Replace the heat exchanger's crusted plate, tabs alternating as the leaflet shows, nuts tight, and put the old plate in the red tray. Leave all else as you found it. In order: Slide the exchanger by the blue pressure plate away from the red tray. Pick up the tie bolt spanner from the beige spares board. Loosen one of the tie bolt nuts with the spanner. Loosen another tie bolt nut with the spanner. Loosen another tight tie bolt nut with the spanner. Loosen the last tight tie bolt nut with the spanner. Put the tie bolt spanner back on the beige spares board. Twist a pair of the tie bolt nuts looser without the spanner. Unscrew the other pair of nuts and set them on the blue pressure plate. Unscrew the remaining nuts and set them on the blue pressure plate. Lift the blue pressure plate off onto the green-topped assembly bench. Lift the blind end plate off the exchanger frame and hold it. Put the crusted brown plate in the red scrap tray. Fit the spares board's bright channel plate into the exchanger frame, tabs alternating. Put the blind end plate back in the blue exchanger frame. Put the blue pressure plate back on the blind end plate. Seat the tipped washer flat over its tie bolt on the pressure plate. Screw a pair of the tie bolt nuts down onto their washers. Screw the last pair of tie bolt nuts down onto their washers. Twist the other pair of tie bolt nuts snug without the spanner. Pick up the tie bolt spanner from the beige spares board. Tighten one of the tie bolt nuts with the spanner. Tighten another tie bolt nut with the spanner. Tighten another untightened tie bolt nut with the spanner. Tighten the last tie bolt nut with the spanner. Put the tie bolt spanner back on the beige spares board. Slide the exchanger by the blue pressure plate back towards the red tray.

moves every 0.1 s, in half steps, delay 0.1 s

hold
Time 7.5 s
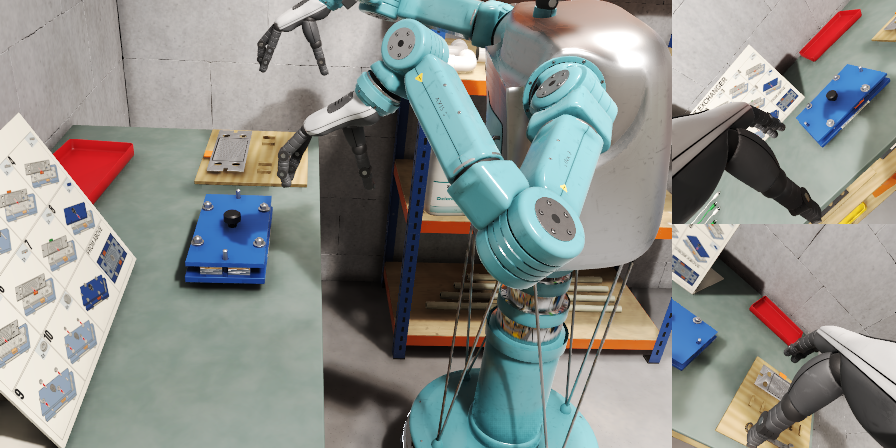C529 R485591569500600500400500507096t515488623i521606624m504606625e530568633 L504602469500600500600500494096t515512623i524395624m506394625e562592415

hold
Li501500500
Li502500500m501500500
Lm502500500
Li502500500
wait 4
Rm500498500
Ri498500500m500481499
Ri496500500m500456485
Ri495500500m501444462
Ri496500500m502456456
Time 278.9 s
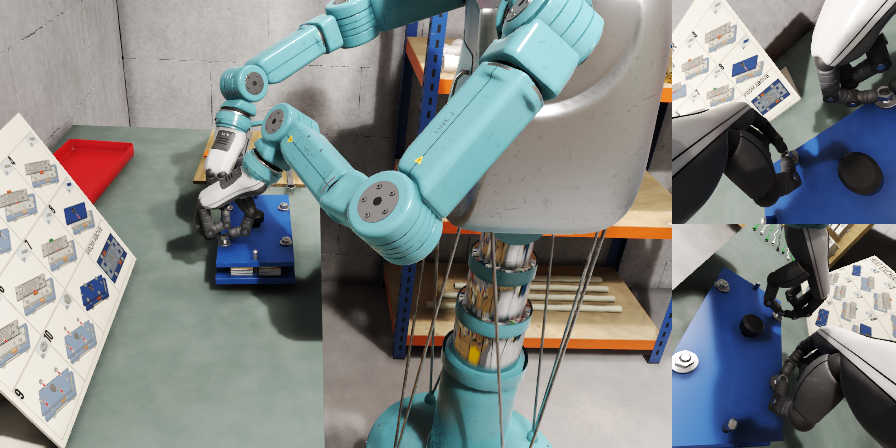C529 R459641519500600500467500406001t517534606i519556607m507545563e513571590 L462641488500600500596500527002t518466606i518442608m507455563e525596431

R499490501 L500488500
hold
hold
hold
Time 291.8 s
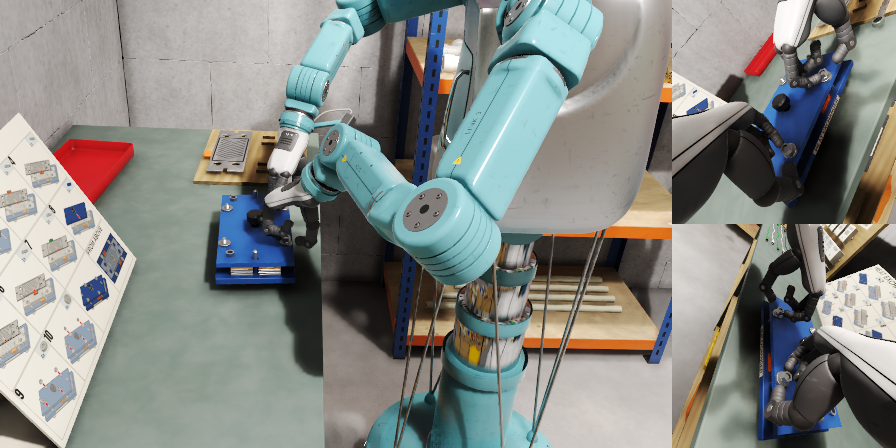C529 R487642522500600500459500409012t517528607i517567608m506544574e518571609 L487642487500600500591500459012t517472607i517434608m507456574e536587409

R467500485 L484500532
R456500511 L510500545
R473498532 L531498529
R495498537 L534500502
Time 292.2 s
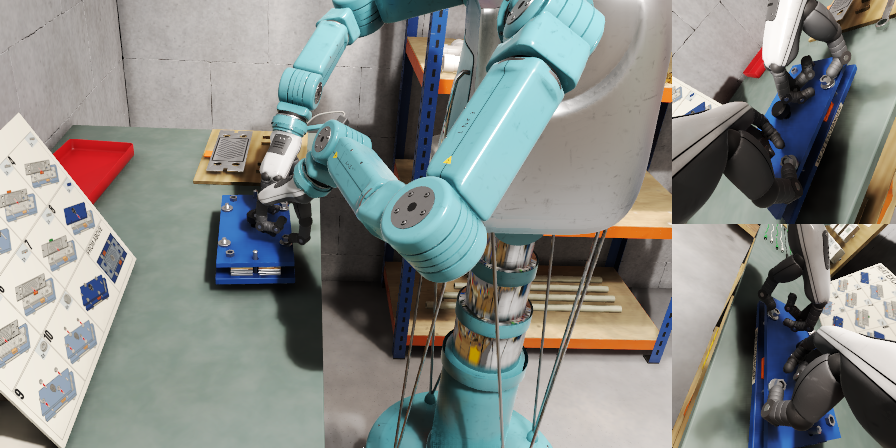C529 R481642522500600500459500409012t518527607i517566608m506544574e517569606 L488642493500600500591500459012t517472607i517434608m507456574e534591413

R529500516 L516502468
R545500487 L493500455
R527500468 L471500470
R500502465 L465500500
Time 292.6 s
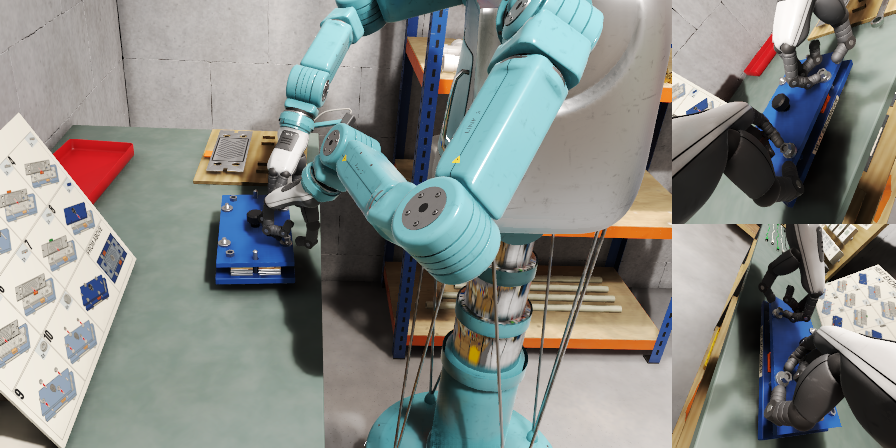C529 R487642521500600500459500409012t517528607i517567608m506544574e518571609 L487642487500600500591500459012t517472607i517434608m507456574e536587409

R468500484i500499499 L483500533
R455500513 L510500545
R473498532e498482514 L532498527
R497498535 L533498500
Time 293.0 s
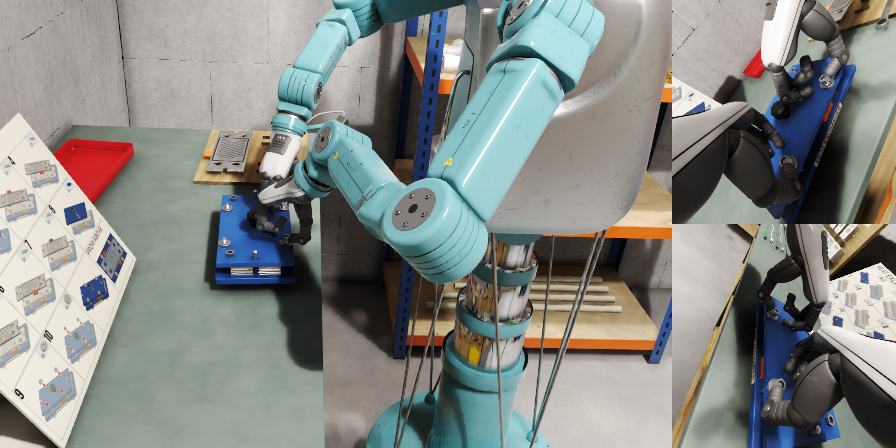C529 R481642522500600500459500409012t518528607i517566608m506544574e516569607 L488642493500600500591500459012t517472607i517434608m507456574e534591414

R530502515 L513500468e515478470
R545500490 L490500455e507468466
R529500469i500499500 L468500470
R497502465 L466502501i500502499
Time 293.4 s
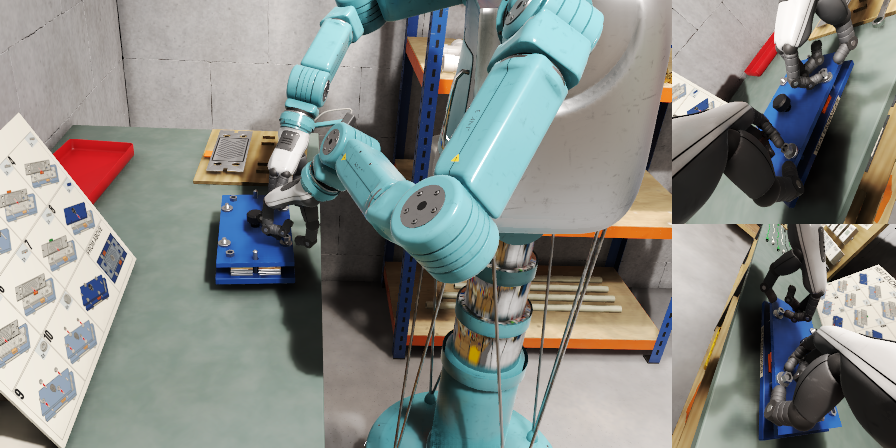C529 R487642522500600500459500409012t517528607i517566608m506544574e518570609 L487642487500600500591500459011t517472607i517434608m507456574e536587409

R466500484 L484500532
R456500508 L508500544
R481498518 L518498519
R512498511t500502499 L512500490
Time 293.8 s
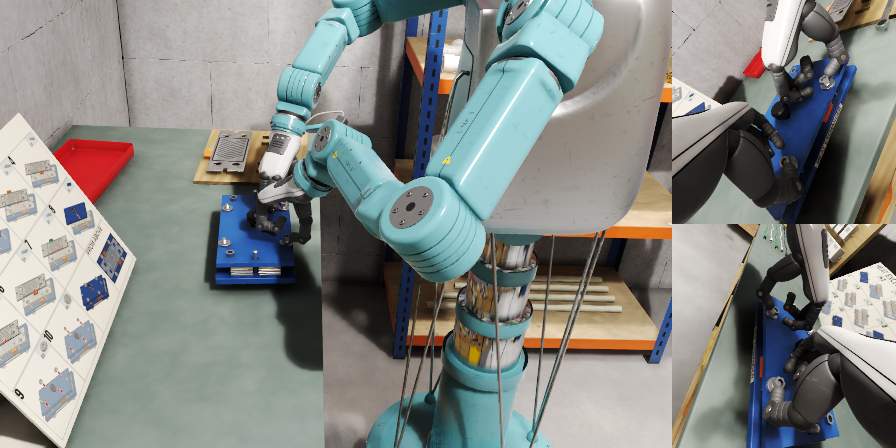C529 R482642521500600500459500409012t517528607i517566608m506544574e516569606 L487642493500600500591500459012t517472607i517435608m507456574e533590413

R520500505 L506502479
hold
hold
L499500501
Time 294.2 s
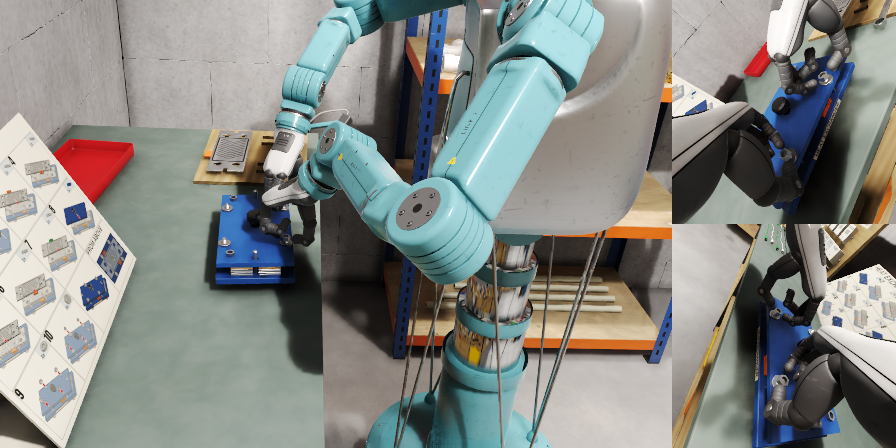C529 R484642522500600500459500409011t518528606i517566608m506544574e517569608 L488642490500600500591500459011t517472607i517435608m507456574e535589411

hold
R500502500500512500500 L500500500500502500500
R501502501501532499500 L500500500500506500500
R501502501501548499500 L497500500500508500500
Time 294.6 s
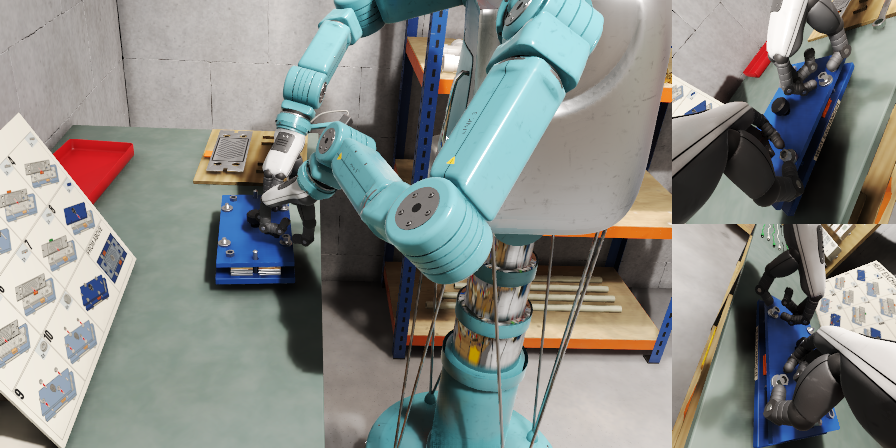C529 R484642522500600500450500413011t518528606i517566608m506544574e518572608 L487642490500600500590500457011t517472607i517435608m507456574e535589411

R500500500500556500500 L497500500500510500500
R497500500499546501500 L500500500500508500500
R497500500499524501500
hold
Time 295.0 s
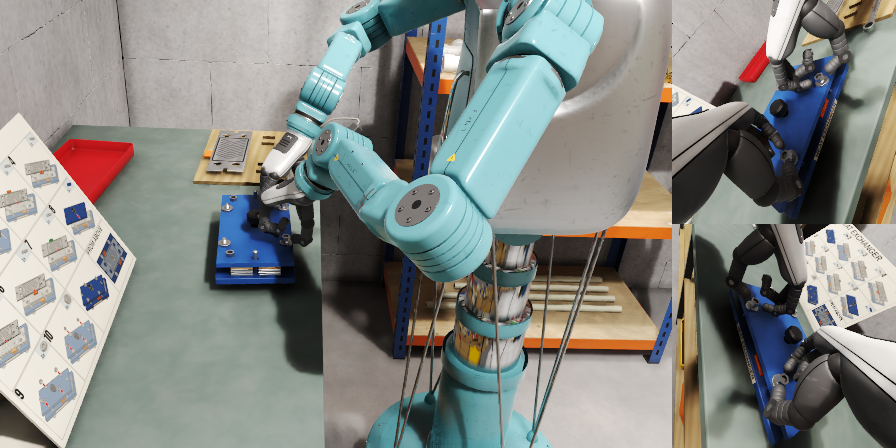C529 R484642522500600500427500432011t518528606i517566608m506544574e521579608 L487642490500600500588500453011t517472607i517435608m507456574e534588410

hold
Rt500502500i500497500 Lt500498500i500503500
Rt500504500i501495500 Lt500496500i500505500
Ri501495500
Rt500503500i501495500 Lt500496500i500505500
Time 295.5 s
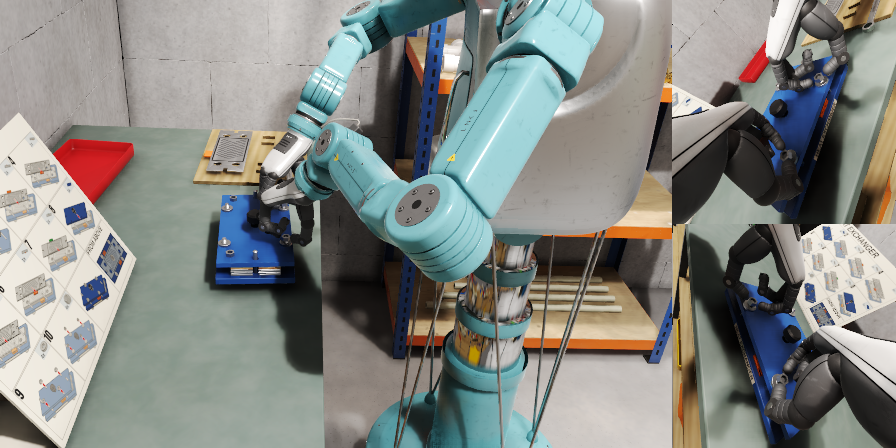C529 R484642522500600500427500432006t518531606i518562608m506544574e521579608 L487642490500600500588500453006t517469607i518438608m507456574e534588410

Rt500502500i500495500 Li500505500
Rt500502500i500495500 Li500505500
Rt500502500i500495500 Lt500500499i500501500
Rt500500499i500498498 Li501502498
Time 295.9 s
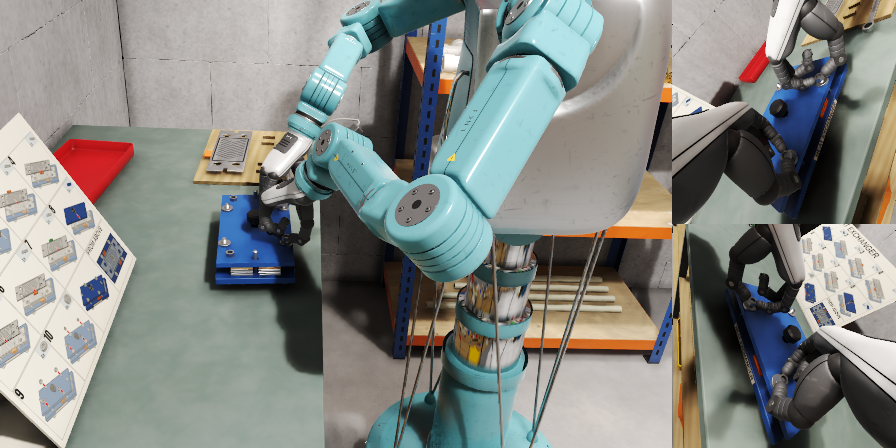C529 R484642522500600500427500432003t517533607i518558609m506544574e521579608 L487642490500600500588500453003t517467607i518442608m507456574e534588410

Rt501503498i501496497m500500497 L500502500t501497497i501504497m500500497
Rt501506496i501494495 Lt501495497i501506496
Ri501494497m500500497 Lm500500497
Rt500507497i501493497m500500497 Lt500494498i501507497m500500497
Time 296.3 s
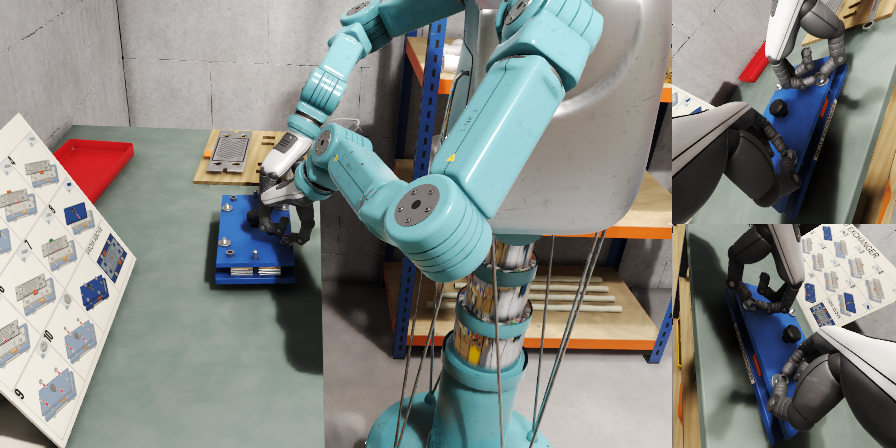C529 R484642522500600500427500432001t518534605i519557607m506544571e521579608 L487642490500600500588500453002t518466605i518442607m507456571e534588410

Rt500506498m500500497 Lm500500497
Rm500500497 Lm500500497
Rm500500497 Lm500500497
hold
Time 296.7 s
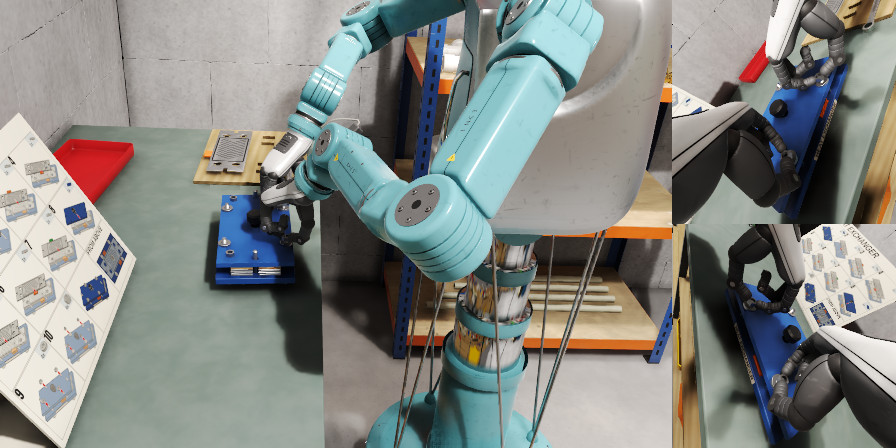C529 R484642522500600500427500432001t517534606i518557608m506544568e521579608 L487642490500600500588500453002t518466606i518442608m507456568e534588410

R500500500500492500500t501506497m500500497 L501500499500492500500m500500497
R501500499500480500500e490478502 L501500499500480500500
R500498500500468500500m500500497 L501500499500468500500m500500497
R500498500500462500500 L501500499500462500500
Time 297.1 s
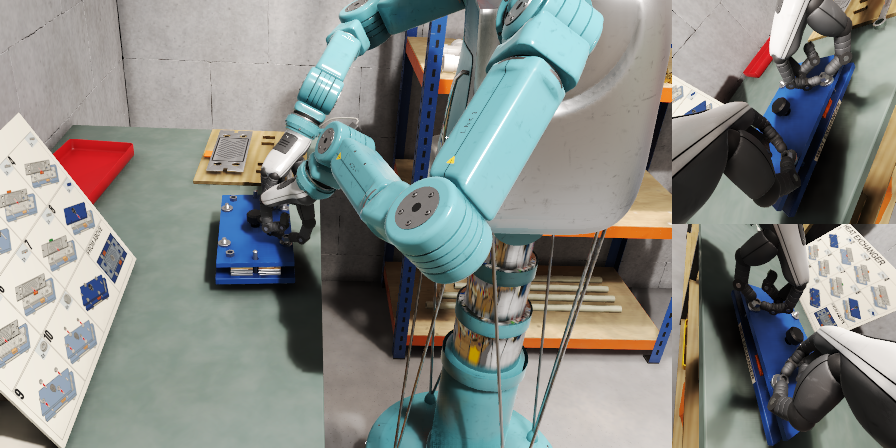C529 R484642522500600500436500423001t517534606i518557608m506544565e520575608 L487642490500600500593500464002t518466606i518442608m507456565e535590412

R500498500500462500500 L501500499500462500500
R501498499500466500500m500501499 L501498501500466500500m500499499
R501496499500474500500 L501496501500474500500
R500492500500482500500 L500492500500482500500
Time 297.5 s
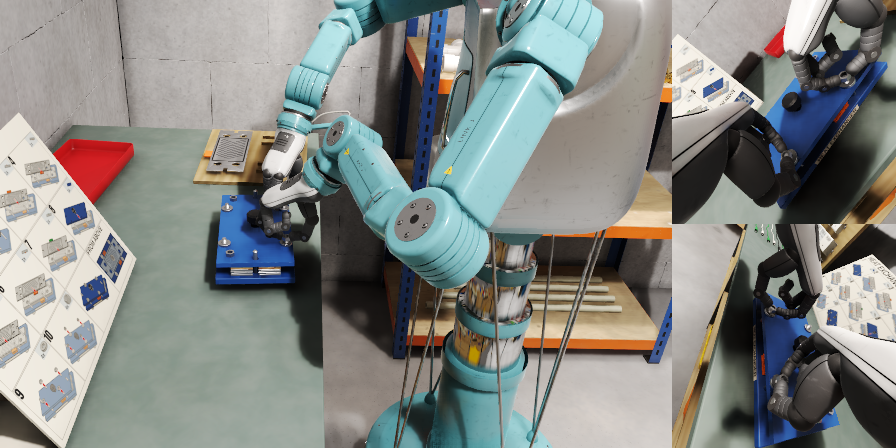C529 R484642522500600500456500410001t517534606i518557608m506545563e517569607 L487642490500600500599500488002t518466606i518442608m507455563e536595417

R500488500500488500500 L500488500500488500500
R500482500 L500484500
R500484500 L500486500e490494499
L500492500
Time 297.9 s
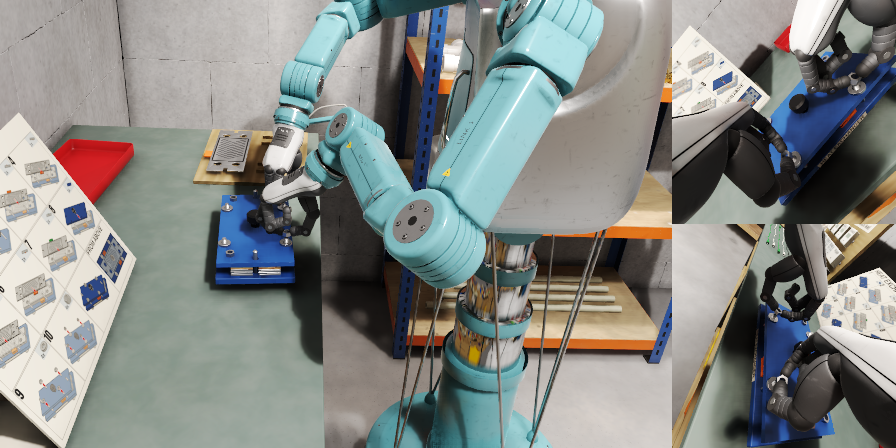C529 R484639522500600500461500408001t518534606i519556607m506545563e516566608 L487639490500600500600500493002t518466606i518442608m507455563e535596418

hold
hold
R497500509500512500500 L498500490500514500500
R495500517500524500500 L498500482500528500500
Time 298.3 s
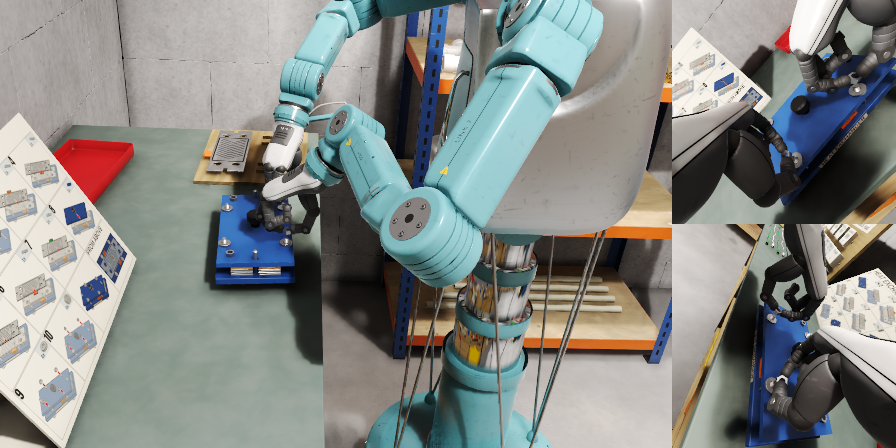C529 R484639522500600500458500409001t518534607i519556607m506545563e516567608 L487639490500600500599500489002t518466606i518442608m507455563e534594417

R492500523500530500500 L495498476500534500500
R492502523500528500500 L495500476500532500500
R490508529500518500500e510504518 L495506470500520500500
R490514531 L495514468
